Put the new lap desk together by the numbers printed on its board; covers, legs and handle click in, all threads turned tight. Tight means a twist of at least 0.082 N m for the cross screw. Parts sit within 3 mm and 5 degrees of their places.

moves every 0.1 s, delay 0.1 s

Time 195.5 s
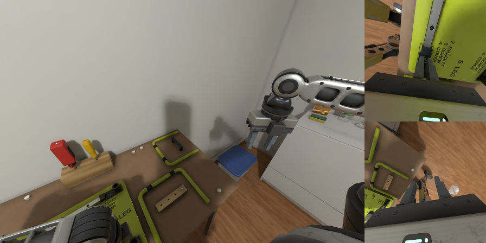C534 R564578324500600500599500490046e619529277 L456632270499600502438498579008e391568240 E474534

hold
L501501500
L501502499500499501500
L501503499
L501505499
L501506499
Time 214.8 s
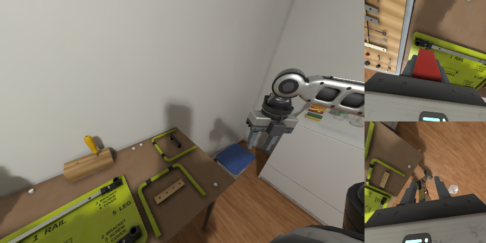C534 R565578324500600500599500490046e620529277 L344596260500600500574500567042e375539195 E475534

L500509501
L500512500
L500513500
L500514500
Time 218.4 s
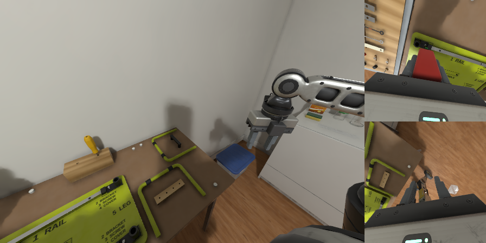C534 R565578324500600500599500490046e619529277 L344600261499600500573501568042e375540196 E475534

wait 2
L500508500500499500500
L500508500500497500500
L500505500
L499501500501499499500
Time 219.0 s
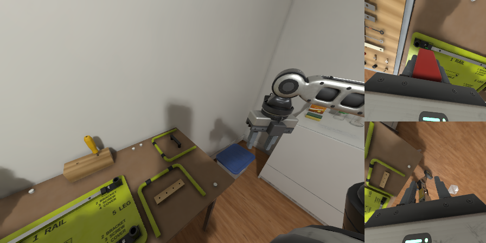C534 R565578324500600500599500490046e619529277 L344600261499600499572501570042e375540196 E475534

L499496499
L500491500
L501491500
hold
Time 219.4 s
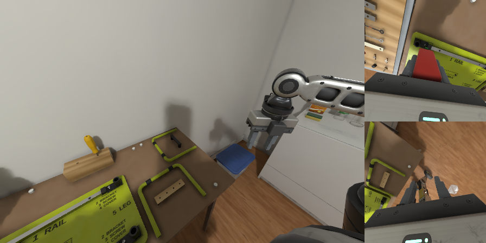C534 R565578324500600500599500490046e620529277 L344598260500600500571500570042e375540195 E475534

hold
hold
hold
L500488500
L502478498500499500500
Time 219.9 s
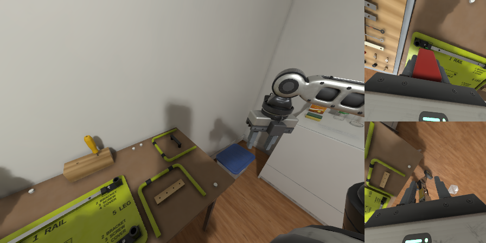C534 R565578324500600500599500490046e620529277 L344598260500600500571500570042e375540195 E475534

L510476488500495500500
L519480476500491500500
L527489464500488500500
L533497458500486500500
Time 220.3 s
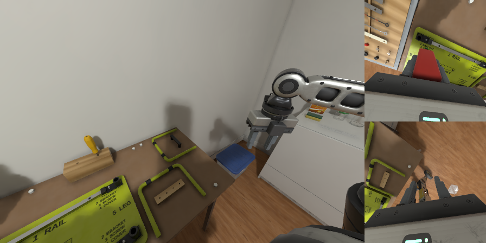C534 R565578324500600500599500490046e620529277 L349588253499600500564500577042e378537183 E474534

L535501456500485500500
L535502456500485499500
L535503456499485499500e526494455
L534504456499486500500
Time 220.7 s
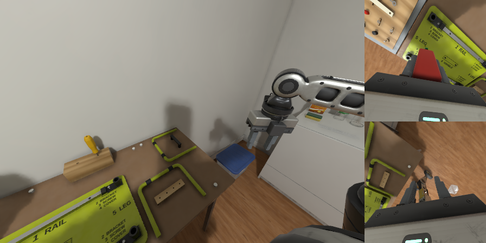C534 R565578324500600500599500490046e620529277 L363589237499600501548500588042e385534167 E474534

L531506460500487500500
L527509466500488499500
L517512479500492499500
L507514491500496499500
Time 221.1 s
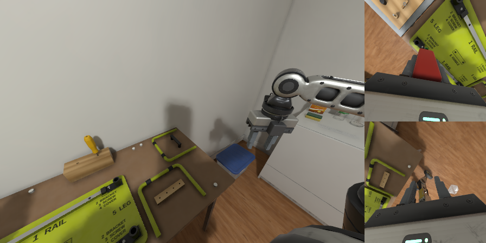C534 R565578324500600500599500490046e619529277 L376592219499600500529500596042e398531151 E474534

L502510498
hold
hold
hold
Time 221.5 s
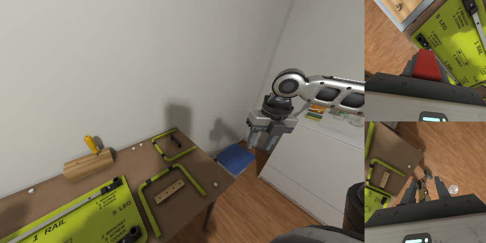C534 R565578324500600500599500490046e620529277 L378596217500600500526500597042e400530149 E474534

L499501500
L499505500500500501500
L500509499
L500511500
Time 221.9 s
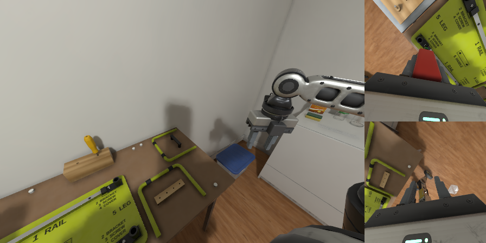C534 R565578324500600500599500490046e619529277 L378598217499600500526500597042e400530149 E475534

L499512500
L499513500
L499511499500500500500
L499509499
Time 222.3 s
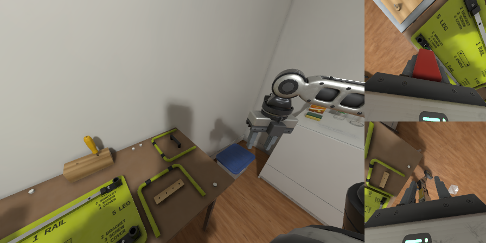C534 R564578324499600500599501490046e619529277 L377598217499600499526501597042e398529150 E474534

L499507499
hold
hold
hold
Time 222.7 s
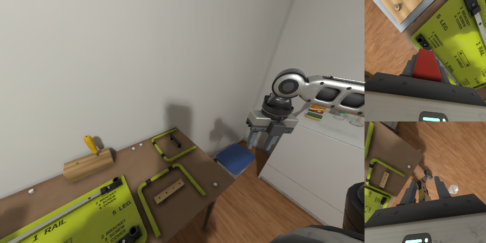C534 R565578324500600500599500490046e619529277 L377598217499600499526501597042e399529150 E475534

hold
hold
hold
hold
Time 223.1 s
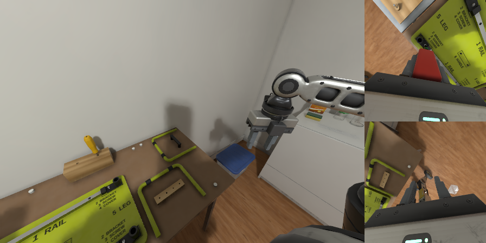C534 R565578324500600500599500490046e619529277 L377599217499600500526501597042e399529150 E475534

hold
L499506500
hold
L499506499
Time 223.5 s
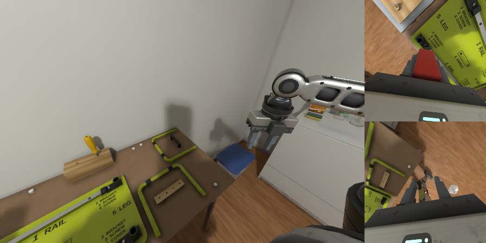C534 R565578324500600500599500490046e619529277 L377599217499600499526501597042e399529150 E474534

hold
L499506499
hold
L499506500
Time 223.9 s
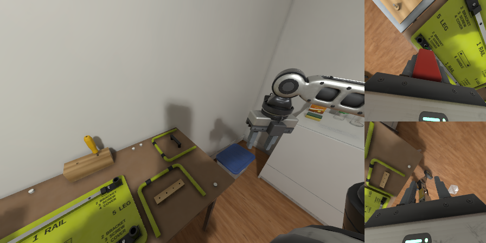C534 R565578324500600500599500490046e619529277 L377599217499600500526501597042e399529150 E474534

hold
hold
L499506499
hold
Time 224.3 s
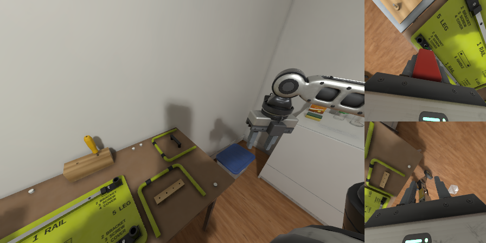C534 R565578324500600500599500490046e619529277 L377600217499600499526501597042e399529150 E475534

hold
hold
L499506500
hold
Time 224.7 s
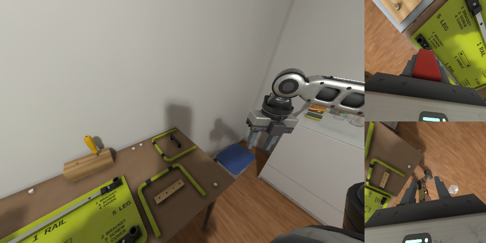C534 R565578324500600500599500490046e619529277 L377600217499600500525501597042e399529150 E475534

hold
hold
hold
hold
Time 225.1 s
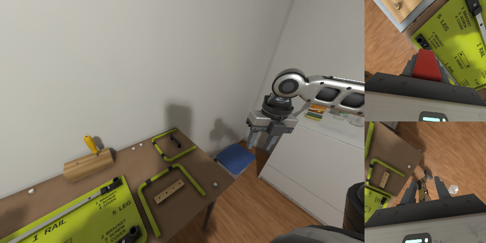C534 R565578324500600500599500490046e619529277 L377600217499600499524501597042e398529150 E475534

hold
hold
hold
hold
L500506499500499500500
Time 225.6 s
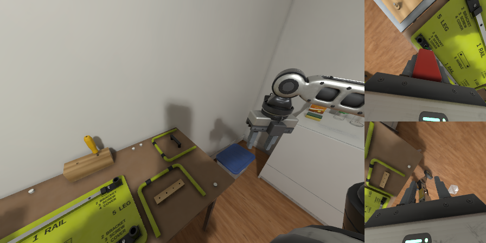C534 R565578324500600500599500490046e619529277 L377600217499600499524501597042e398529150 E475534

L500505499500497500500
L500502499
L499498500500499500500
L500493500
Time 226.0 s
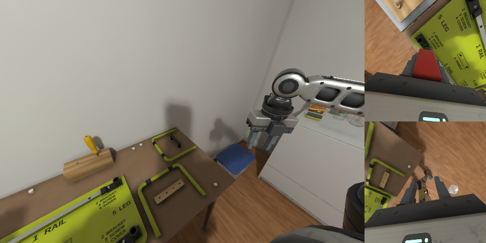C534 R565578324500600500599500490046e620529277 L378600217500600500521501598042e399529150 E474534

L500489500
L501492499
hold
L500499500
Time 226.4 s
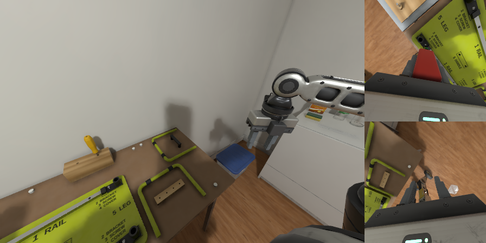C534 R565578324500600500599500490046e619529277 L378597217499600499521501598042e400529149 E474534

hold
L500497501
L500488501
L501479503
L509476514
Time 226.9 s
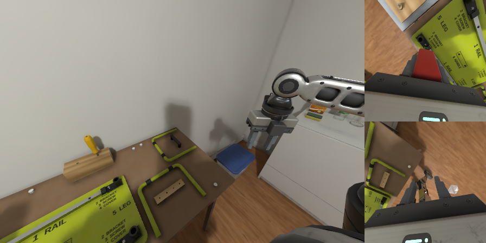C534 R565578324500600500599500490046e620529277 L378595217499600500521501598042e400529149 E474534

L519477529
L526485542
L530492550
L532496553
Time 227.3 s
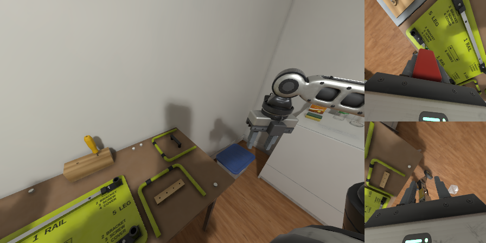C534 R565578324500600500599500490046e619529277 L386586231499600499521501598042e388532162 E474534

L533497553
L535497551
L537498549e480511567
L543500543e488508566
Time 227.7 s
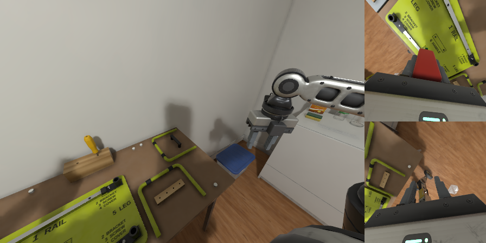C534 R565578324500600500599500490046e620529277 L401585254499600499521501598042e376538191 E475534

L549502536e495507565
L554504528
L557505522
L559507517
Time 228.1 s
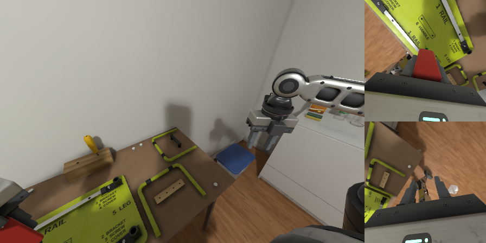C534 R565577324500600500599500490046e620529277 L420586267499600499521501598042e375540213 E474534

L559508515
L555510513
L548512511
L531515507
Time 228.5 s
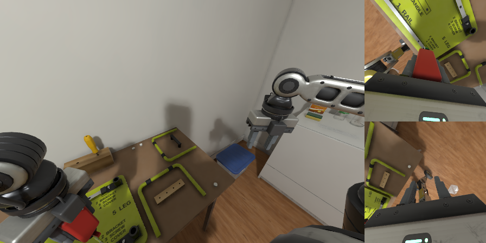C534 R565577324500600500599500490046e619529277 L445589274499600499521501598042e384545239 E475534

L514516503
L504510501
hold
hold
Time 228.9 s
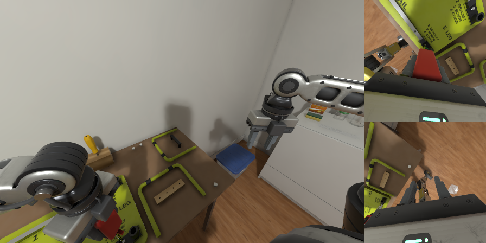C534 R565577324500600500599500490046e620529277 L454596277499600500521501598042e389549247 E475534

hold
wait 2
L499500499
hold
hold
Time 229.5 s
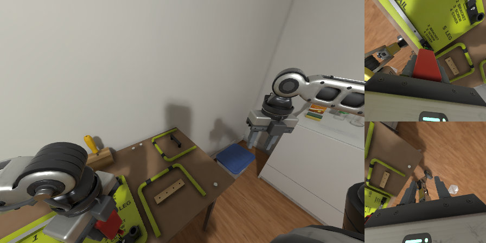C534 R565578324500600500599500490046e619529277 L453596276499600500521501598042e389549247 E474534

hold
L500501500501500500500
L501504500
L501506500
L501508501
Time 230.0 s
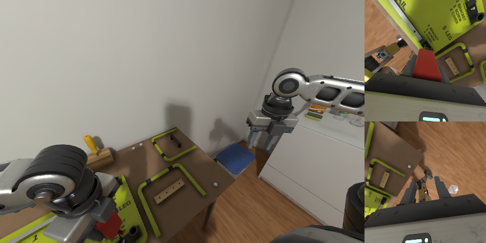C534 R565577324500600500599500490046e620529277 L454597276499600500521500598042e389550246 E475534

L500510501
L500512500
L500511500
L499509501
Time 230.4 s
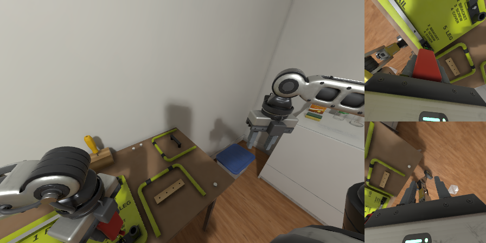C534 R565578324500600500599500490046e619529277 L454598277499600500521500598042e389550247 E474534

L499507501
hold
L500506500
L500506500
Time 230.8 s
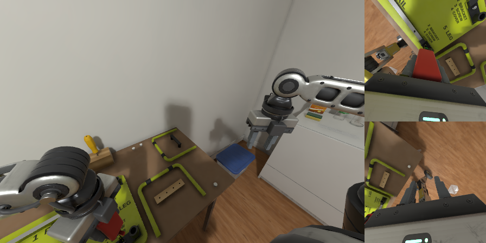C534 R565578324500600500599500490046e619529277 L454598277499600500521500598042e389550247 E475534

hold
L500506501
L500507501
hold
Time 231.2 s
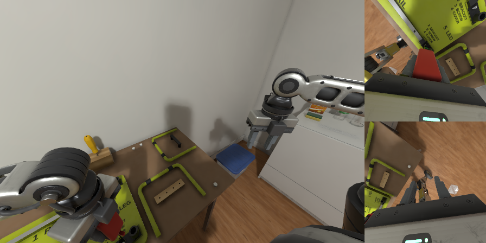C534 R565577324500600500599500490046e619529277 L454598277499600500521500598042e389550247 E475534

hold
hold
L500506500
L500506500
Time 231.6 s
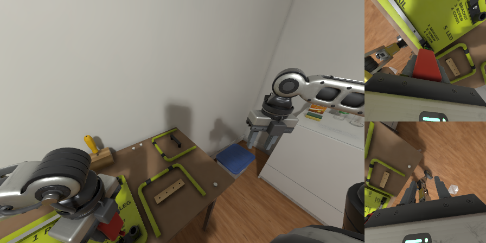C534 R565578324500600500599500490046e619529277 L454599277499600500521500598042e389550247 E475534

hold
L500506501
L500507501
hold
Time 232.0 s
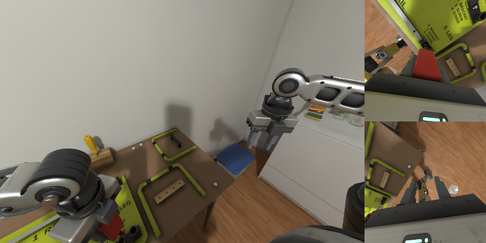C534 R565577324500600500599500490046e619529277 L454599277499600500521500598042e389550247 E475534

hold
hold
hold
L500506500
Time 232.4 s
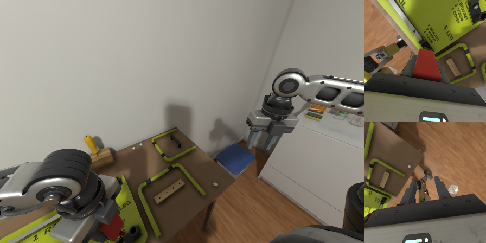C534 R565578324500600500599500490046e619529277 L454599277499600500521500598042e389551247 E475534

hold
L500506500
hold
L500506501
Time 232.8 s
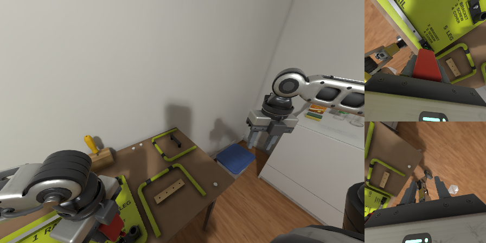C534 R565577324500600500599500490046e619529277 L454600277499600500521500598042e389551247 E475534

hold
hold
hold
hold
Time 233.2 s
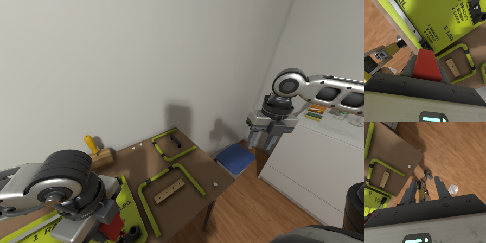C534 R565577324500600500599500490046e619529277 L454600277499600500520500598042e389551247 E474534

hold
hold
hold
L500506500
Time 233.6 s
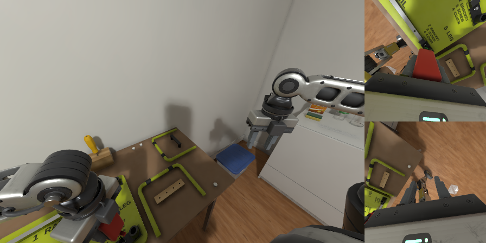C534 R565578324500600500599500490046e619529277 L454600277499600500519500598042e389551247 E475534

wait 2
L500506500501499500500
L500506500501496500500
L500503500
L500499501
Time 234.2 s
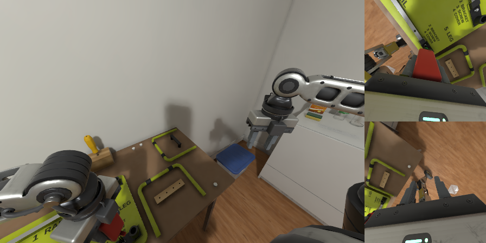C534 R565577324500600500599500490046e619529277 L454600277499600500516500599042e389551247 E474534

L500494501
L500489500
L500491500
hold
